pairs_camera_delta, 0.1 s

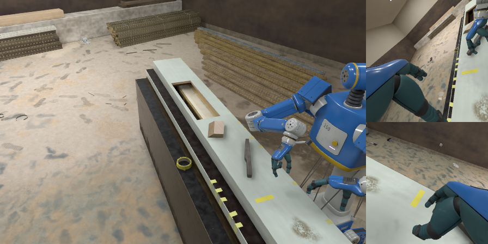R 465 238 1357, 17 96 24, -94 23 -24, 31, tips 15 15 125, 15 79 125, 6 44 74. L 498 265 1004, -22 74 63, 83 48 -28, 96, tips 15 12 123, 21 -106 124, 4 -106 125. Base. Camera 1786, 0 -84 -54

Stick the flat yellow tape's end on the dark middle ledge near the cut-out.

R: position x=-1 y=+27 z=+3 rotation rx=+5.3 ry=-0.6 rz=+1.0 thumb thumb_x=+0 thumb_y=+0 thumb_z=+0 index index_x=+0 index_y=+0 index_z=+0 middle middle_x=+0 middle_y=+0 middle_z=+1 | L: position x=+0 y=+0 z=+0 | base forward=+0 left=+0 turn_left=+0.0
